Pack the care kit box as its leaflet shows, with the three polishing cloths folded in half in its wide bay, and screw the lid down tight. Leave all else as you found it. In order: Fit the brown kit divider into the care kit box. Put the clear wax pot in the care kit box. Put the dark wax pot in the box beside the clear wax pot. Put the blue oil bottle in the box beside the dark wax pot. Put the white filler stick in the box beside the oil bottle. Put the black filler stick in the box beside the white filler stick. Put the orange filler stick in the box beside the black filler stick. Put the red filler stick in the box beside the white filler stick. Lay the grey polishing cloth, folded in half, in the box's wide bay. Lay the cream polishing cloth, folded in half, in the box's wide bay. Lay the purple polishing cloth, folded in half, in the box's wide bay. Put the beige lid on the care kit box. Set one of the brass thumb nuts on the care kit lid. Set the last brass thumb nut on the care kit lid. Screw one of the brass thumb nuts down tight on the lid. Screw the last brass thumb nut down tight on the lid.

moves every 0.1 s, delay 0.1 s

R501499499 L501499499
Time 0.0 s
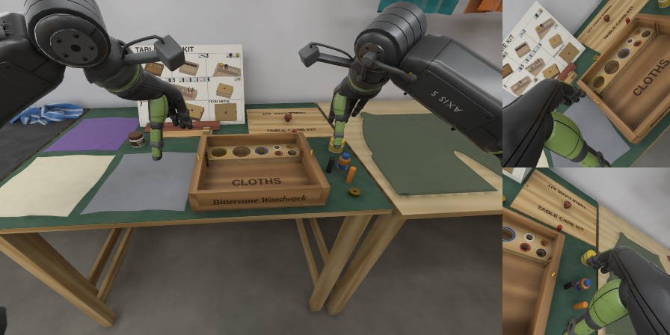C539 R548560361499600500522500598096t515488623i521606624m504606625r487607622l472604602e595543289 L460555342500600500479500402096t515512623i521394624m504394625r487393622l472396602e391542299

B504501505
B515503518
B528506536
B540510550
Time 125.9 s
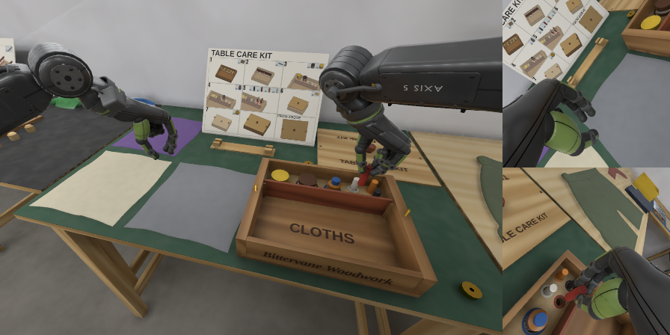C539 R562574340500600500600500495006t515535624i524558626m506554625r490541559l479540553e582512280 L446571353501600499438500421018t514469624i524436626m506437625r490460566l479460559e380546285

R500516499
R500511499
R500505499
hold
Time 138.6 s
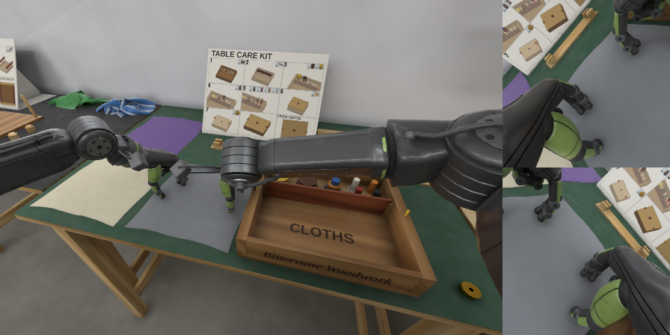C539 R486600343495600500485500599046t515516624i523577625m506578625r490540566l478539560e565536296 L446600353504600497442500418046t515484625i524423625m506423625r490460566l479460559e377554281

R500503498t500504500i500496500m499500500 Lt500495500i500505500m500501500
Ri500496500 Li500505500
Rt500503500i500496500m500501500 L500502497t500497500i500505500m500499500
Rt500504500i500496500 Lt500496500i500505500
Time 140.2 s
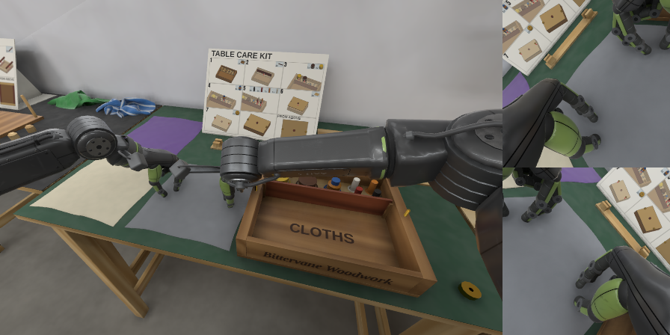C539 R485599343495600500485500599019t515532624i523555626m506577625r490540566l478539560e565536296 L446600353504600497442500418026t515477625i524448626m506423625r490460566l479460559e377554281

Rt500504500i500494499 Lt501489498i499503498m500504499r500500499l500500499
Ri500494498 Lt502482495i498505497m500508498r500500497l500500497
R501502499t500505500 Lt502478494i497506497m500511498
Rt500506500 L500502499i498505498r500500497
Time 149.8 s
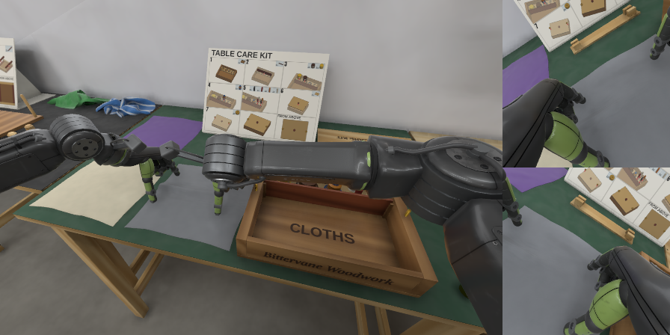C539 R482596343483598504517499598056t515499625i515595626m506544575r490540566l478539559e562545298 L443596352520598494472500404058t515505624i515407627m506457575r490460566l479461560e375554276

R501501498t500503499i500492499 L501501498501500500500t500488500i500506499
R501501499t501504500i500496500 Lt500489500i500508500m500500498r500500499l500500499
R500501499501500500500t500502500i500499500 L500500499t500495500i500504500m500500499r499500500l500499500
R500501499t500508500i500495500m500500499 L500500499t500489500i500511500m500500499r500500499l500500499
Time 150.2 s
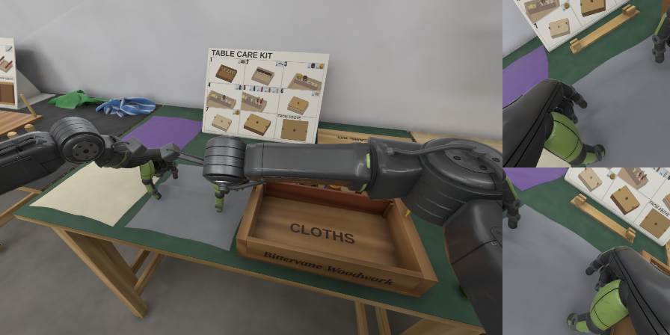C539 R482597343483598504517499598043t515507624i515587625m506544575r490540566l478539559e562545298 L443597352520598495472501404040t515491624i515416625m506456574r490460566l479461559e375554276

R500501499t499500500i500499500m500499500 L501501499501499500500t500501500i500499500m500500501r500500501l500500501
R501501499t500507500i500492500m500500499r500500499l501500499 Lt500502500
R501501499501501500500t500498500i500501500m500500501r499500500l501500500 L501500498t500505500
R501501499i500501500 L500500499
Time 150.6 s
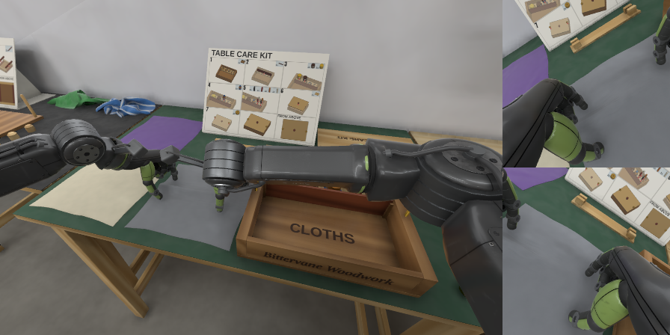C539 R482597343483598505518498598036t515512624i515582625m506543574r490540565l479539559e562546298 L443598352520598496473502404038t515490624i515417625m506457574r490460566l479461560e375554276

R501501498i500503500r500500501 L500501499501500500500l500500499
R501501499
Rm500500499
L501499499
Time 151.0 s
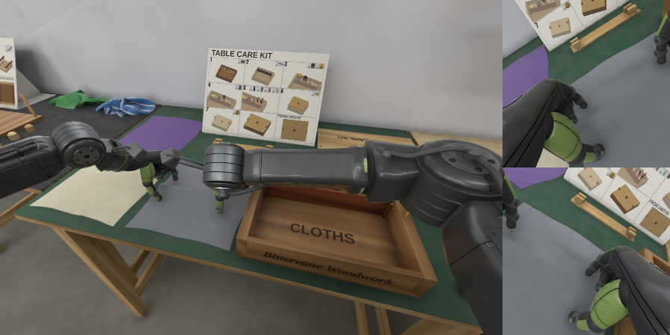C539 R482598343483598505518498598040t515509624i515585625m506544575r490540566l479539559e562546298 L443598352520598497473502404040t515491624i515416625m506457575r490460566l478461559e375554275

R500499498
hold
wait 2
R501500499 L501500499
R501501500 L501501499
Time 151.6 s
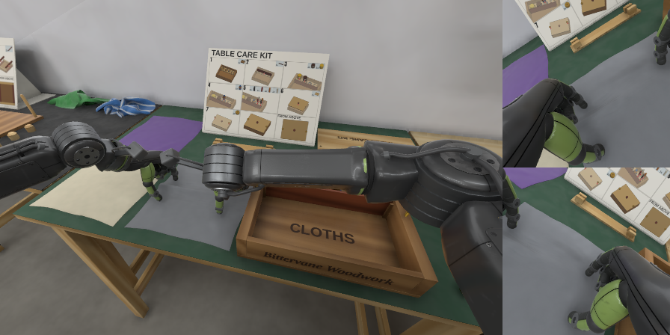C539 R482599343483598505518498598040t515509624i515585625m506544574r490540566l479539559e562546298 L443598352520598497473502404040t515491624i515416625m506457575r490460566l478461559e375554275

R500502500 L501502498
R500502499 L502502498
R500502499 L502502499
R500503499 L501503499
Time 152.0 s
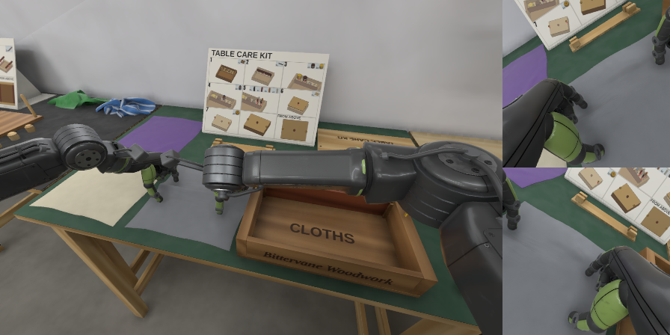C539 R482599343483598505518498598040t514509624i515585625m506544574r490540566l479539559e561547299 L443599352520598497473502404040t514491624i515416625m506457575r490460566l478461559e375555276

Rt501500500 L501503499
R500502499
hold
R500502499501500499500 Lt502500500
Rt502500501 L501502499
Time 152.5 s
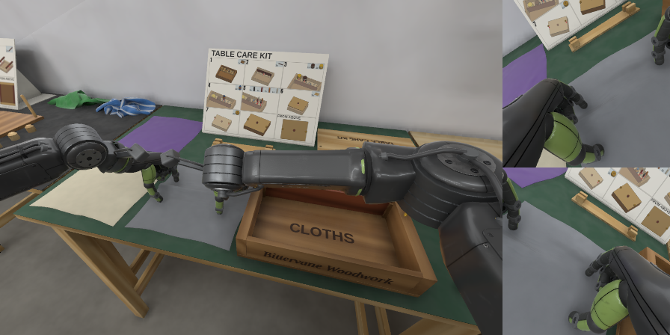C539 R482599343483598505518498598040t514509624i515585625m506544574r490540566l479539559e561547299 L443599352520598496473502404040t514491624i515416625m506457575r490460566l478461559e375555276

Lt502499500
hold
R501503499 L501502499
hold
Rt502499500
R500503499500500500500 L501502499500500500500
R500503499499500500500t502499500
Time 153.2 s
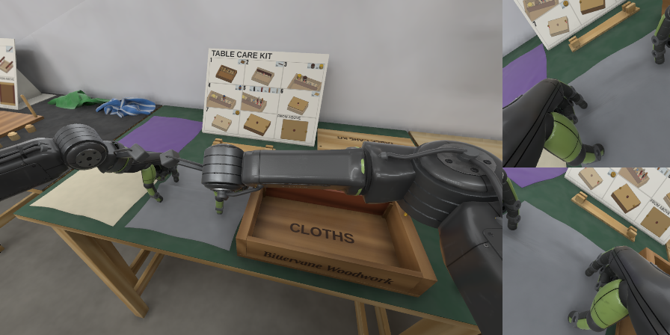C539 R482599343483598505518498598040t515509625i515585625m506544574r490540566l479539559e561547299 L443599352520598496472502404040t514491624i515416625m506457575r490460566l478461559e375555276

R500502499 L501502500499500500500t502500501
Rt502499500
R500502499
hold
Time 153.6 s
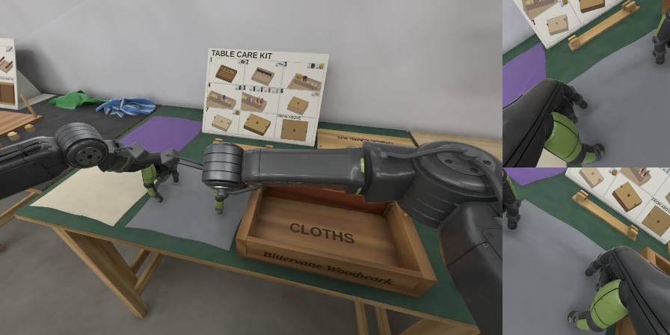C539 R482599343483599504518499598040t515509625i515585625m506544574r490540566l479539559e561547299 L443600352520598495472501404040t515491625i515416625m506457575r490460566l478461559e375555276

hold
R500502499500500501500
L502503499
R500502499500500500500 L502503499500500500500
R500502499499500500500 L501502499499500501500t502499500
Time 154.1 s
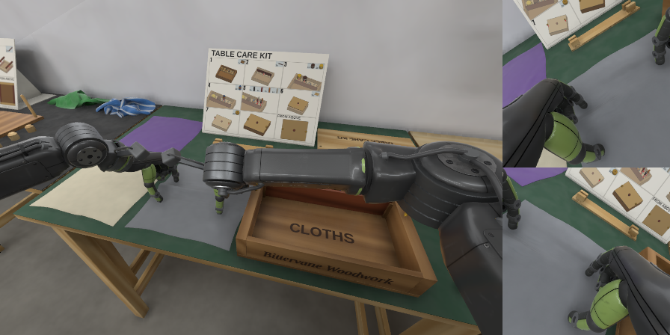C539 R482599343483598503518500598040t515509624i515585625m506544574r490540566l479539559e561547299 L443599352520598495472501404040t515491625i515416625m506457575r490460566l478461559e375555277

hold
Rt500499500 L502502499500500500500t501501500i500501500
Rt499500500 Lt500496500i500506500m501500498r500500498
R500503499499500500500i501499500 Lt500494500i500508500m501500497r500500497l501500497
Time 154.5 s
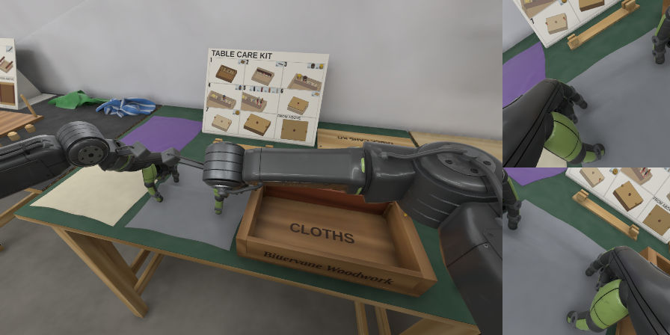C539 R482599343483598503518500598041t517509625i515585625m506544574r490540566l479539559e561547299 L443600352519598494472499404040t515491625i515416625m506457575r490460566l478461559e375554277

hold
Rt498501500 L501502499t500495500i500505500m500500497r500500497
Lt501496500m500500497r500500497l500499498
Rt498505500i500493501 Lt501494500i501505500r500499498
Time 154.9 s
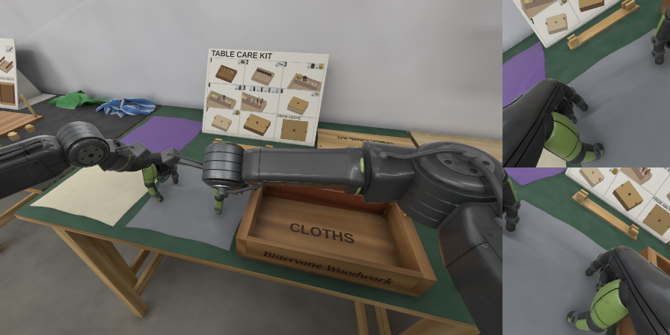C539 R482599343483598503518500598041t516509625i515585625m506544574r490540566l479539559e561547299 L443600352520598494472499404037t514490625i515420625m507456571r490460563l479461557e375554277

Rt499511500i501487501 Lt502482498i502516498
Ri500487500 Lt502468494i503529493m500500498r500499498l500499499
R501503499t500510500i501501500 L501503499t503461489i504535488m500500497r500499497l500499498
Rt501509498i502488498m500500499r500500499l500500499 Lt503465488i504527489m500500497
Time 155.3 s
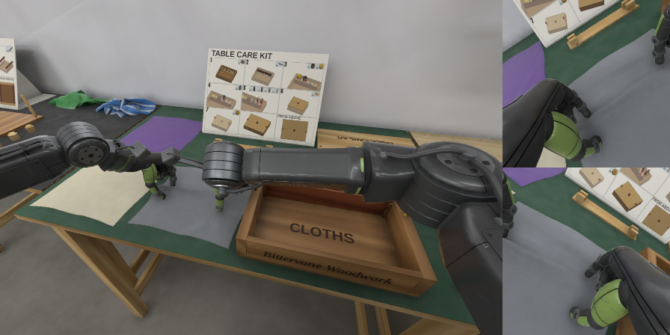C539 R482599344483598503518500598031t515516625i514582626m506544574r490540566l479539559e561547299 L443600352519598493472499404008t516471623i517441622m507456568r490459561l478460555e375554277

Rt502524494i503474495m500500497r500500497l500500498 Lt501485495i501511497m500500497r500499497l500499498
R500503499t503535489i505461489l501500497 L501501499t500495500i500503501m500500497l500499498
Rt502531489i504464488m500500497r500500497 L501502499t500499501i500499502r500499498l500499498
R500500499500500500500t498485504i498511503m500500502r500500502l500500502 Lt499501501i499497502m500499498r499499498
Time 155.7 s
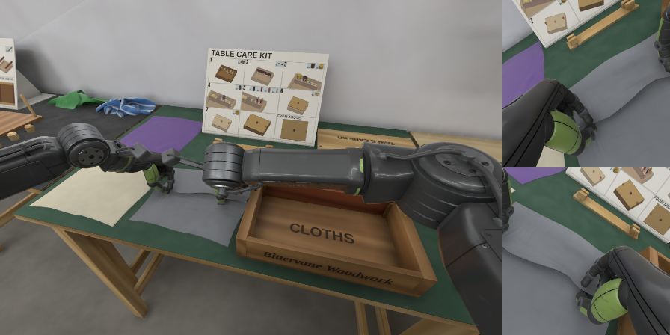C539 R482600343483598502518501598000t517541619i518556621m506544571r490540564l479539557e561547299 L444600352520598494472500404000t517461621i517448621m507456564r490458557l478458552e375555277

R501499499t498477506i497518505r500500502l500500502 L501499499t499503502i499497503
Rt498474506i497521505m500500502 Lt499503502i499498502
Rt499482503m500500502r500500501l500500501 Lt499501501
Rt499488501i499512502 Lt500498500i500501500
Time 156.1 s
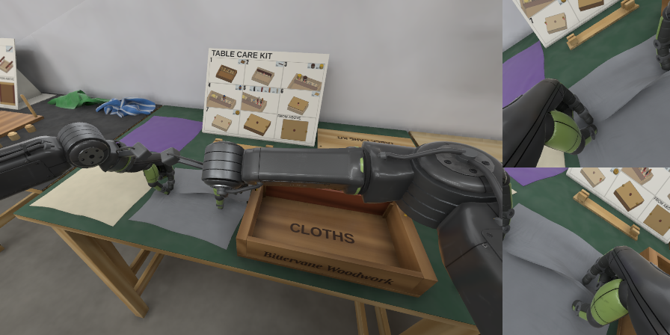C539 R482599343483598503518501598019t515522624i515569625m506544573r490540565l479539559e561547299 L444600352519598494472499404000t516463622i517447623m507456563r489457556l478458551e375555277

hold
Rt499495500i499509501
Rt499499500 Lt499501501i499499501m500500501r500500501l501501501
Rt499502500 Lt499503501i499497501m500500503r500501502l501501502
Rt499503500 L501500500t500493498i501506498m500500504r500501503l501501503
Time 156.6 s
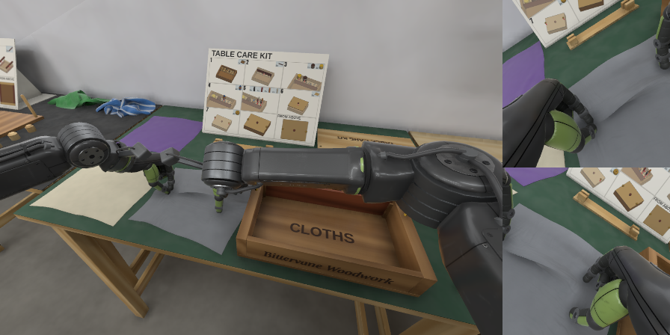C539 R481599343483598503518500598028t515514625i515572626m507543574r490540566l479539559e561547299 L444600352519598494472499404000t516462623i517447623m507456563r489457556l478458551e375555277

R502502501500500500500t499504500 L501501500t502481492i504518492
Rt499505500 L501502500t504471485i506527484m499500500r500499500l501500500
Rt500506500 Lm500500498r500499498l500500498
Rt500507499 Lt504473486i506525485m500500497
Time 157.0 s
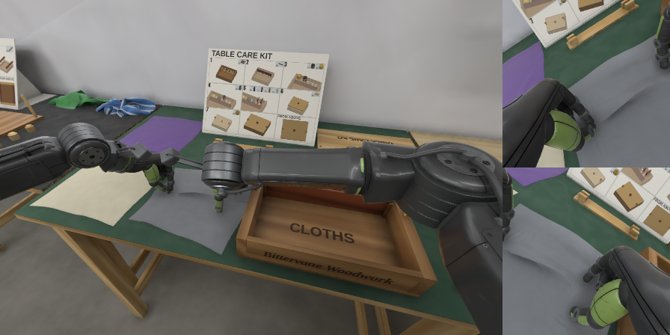C539 R481599343483598503518500598027t515516625i515573626m507544575r490540566l479539559e561547299 L444600352520598494472500404000t515458622i517450623m506456566r490458559l479459553e375555277

Rt500507499i500506501 L501502500r500499498l500499498
R502502502t500507499 Li505526485
Rt500502499i500505500 Lt504473486
R501502501t500499500 Lm500499499r500500499
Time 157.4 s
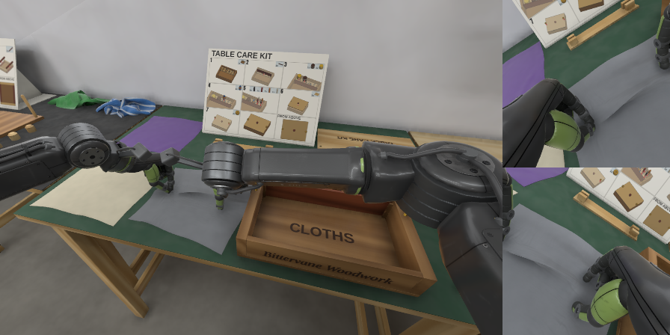C539 R482599343483598503518500598019t515524624i515572626m507544575r490540566l479539559e561547299 L444600352520598494472500404000t515458622i517450623m507456564r490457556l478458551e375555278

R501502501 L501503499t504472486i505527484
hold
R501502501500500500500i499505501 L501502499
Lt505471485i506527483
hold
Li506528483
Rt501499500i500505500
hold
Rt501498500
hold
Rt501498501i500504501
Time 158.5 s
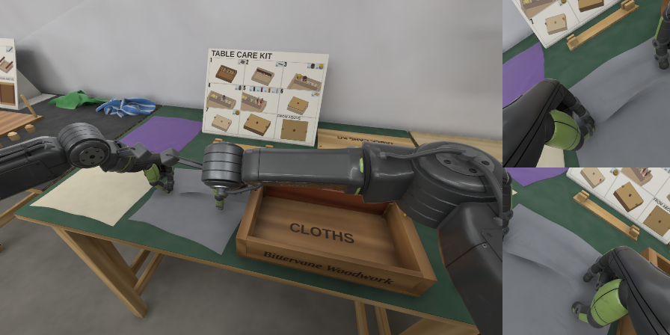C539 R481599343483598503518500598020t515523624i515572625m507544575r490540566l479539559e561547299 L444600352520598494472500404000t514458622i517451623m507455563r490457556l478458551e375555277

R501501500
Ri499504501
R501500500i499503501
hold
hold
Rt499500500
hold
Ri499502500
hold
Ri500502500
hold
Rt500501499
Ri500501499
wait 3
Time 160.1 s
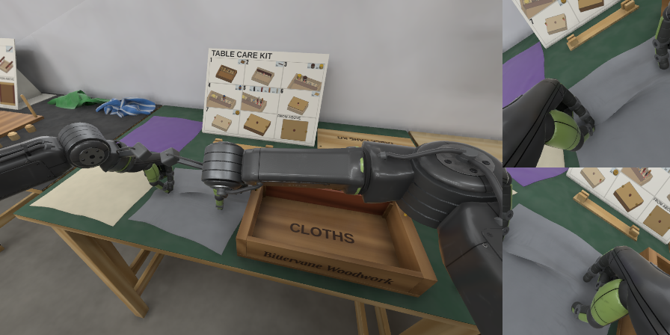C539 R482599343483598503518500598021t515522624i515572625m507544575r490540566l479539559e561547299 L444600352520598494472500404000t514458622i517451623m507455563r490457556l478458551e375555277

R501498500t500498501i500502501
R501497500
R501496500
Ri500499500
R501498499
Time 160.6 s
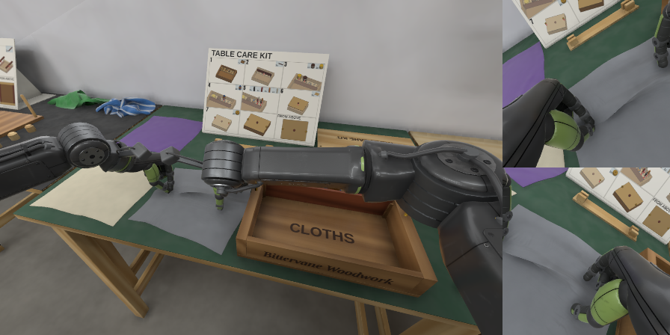C539 R482599343483598503518500598024t515520625i515575626m507544575r490540566l479539559e561547299 L444600352520598494472500404000t514458622i517451623m507455563r490457556l478458551e375555277

hold
Ri500499500
R500499500
hold
Rt500495500i500505500
R501499498t500487500i500513500
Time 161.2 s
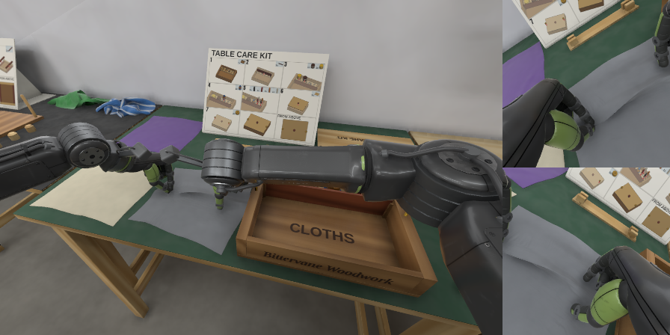C539 R482598343483598503518500598024t515520625i515573626m507544575r490540566l479539559e561546299 L444600352520598494472500404000t514458622i517451623m507455563r490457556l478458551e375555277

R501499497500500499500
R501498497500499498500
R501498496500498498500t500497499
R501498495
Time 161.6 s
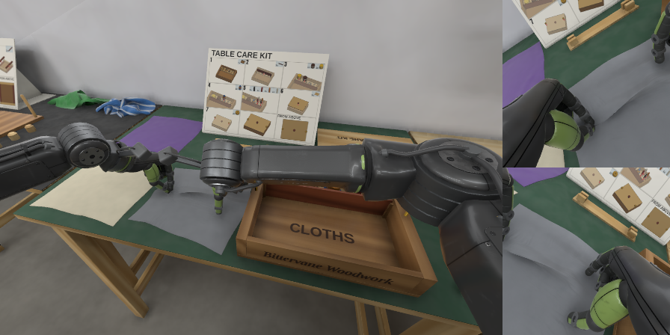C539 R482598342485599503517500599042t515508625i515586626m507544575r490540566l479539559e561546299 L444600352520598494472500404000t514458622i517451623m507455563r490457556l478458551e375555277

R501499496499499499500
R501499496499498498500
R502499496500498498500
R502500496500499498500
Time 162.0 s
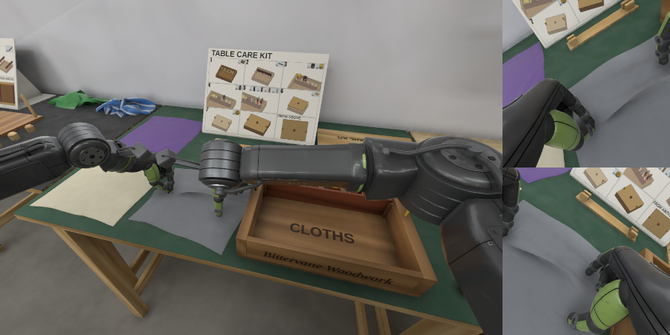C539 R482598340487599502514500599043t515507624i515586626m507544575r490540566l479539559e561545299 L444600352520598494472500404000t514458622i517451623m507455563r490457556l478458551e375555277

R503501497500499498500
hold
R502500498
hold
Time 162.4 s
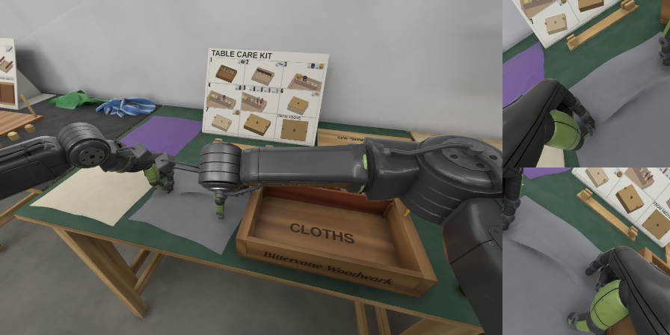C539 R483598339489599501513500599043t515507624i515586626m507544575r490540566l479539559e561545298 L444600352520598494472500404000t514458622i517451623m507455563r490457556l478458551e375555277

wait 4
R500500500
R500501500
R500502499
R501502499
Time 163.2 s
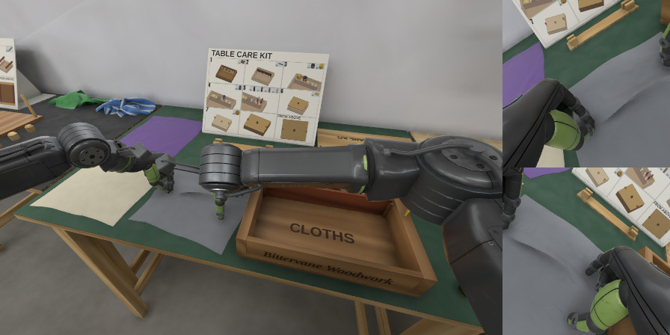C539 R483599339489599501513500599043t515507624i515586626m507544575r490540566l479539559e561545299 L444600352520598494472500404000t514458622i517451623m507455563r490457556l478458551e375555277

R501501500
R501502500
R500502500499500499500
Ri500501500
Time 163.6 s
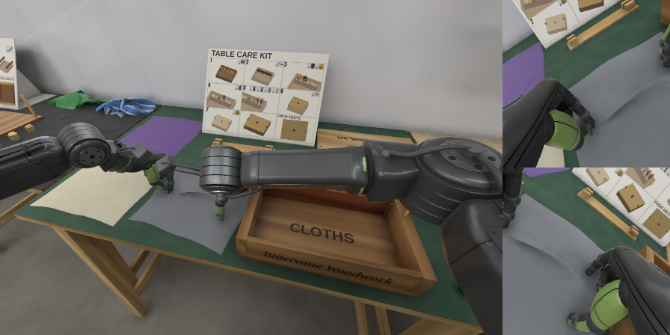C539 R483600339489599502513500599043t515507624i515586626m507544575r490540566l479539559e561545299 L444600352520598494472500404000t514458622i517451623m507455563r490457556l478458551e375555277

hold
hold
R501501499
Ri500502500
hold
hold
R501502500
hold
R501502500500500500500
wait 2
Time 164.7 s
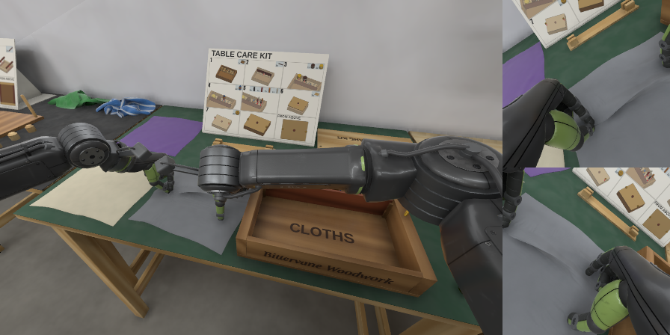C539 R483600339490599502513500599043t515507624i515586625m507544575r490540566l479539559e560545299 L444600352520598494472500404000t514458622i517451623m507455563r490457556l478458551e375555277

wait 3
Rt500505501i500496500
Rt500505500
Ri500495500
Rt500504500i500495500
Rt500505500
hold
Ri500495500
hold
hold
Ri501500500
Rt500501500i500499500
Rt501515499i501485499m500500498r500501499l500501499
Rt502529496i503471496m500500497r500500497l501500497
Rt503539491i504462490
